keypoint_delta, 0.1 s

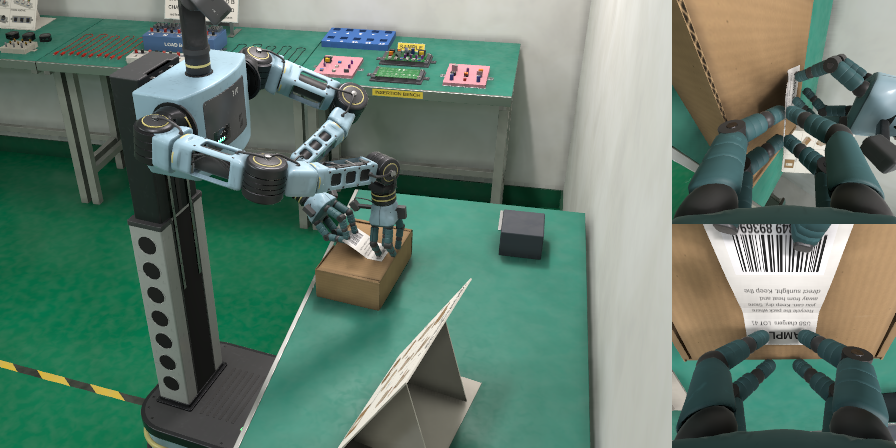R 106 1094 1644, 9 100 -4, 39 0 92, 28, tips 18 -23 129, 19 22 129, -19 18 129, -19 -17 129. L 6 1075 1680, 70 50 -52, 48 -86 -18, 0, tips 19 8 130, 19 -5 130, -19 -6 130, -19 6 130. Base. Camera 1193, -1 53 85, 100 2 0

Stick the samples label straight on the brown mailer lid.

R499505499504501504500501494t500501501i500497500m500501501r500499501 L500500500503496499498504500t500505500i500494500m500494500r500506500 B500500500
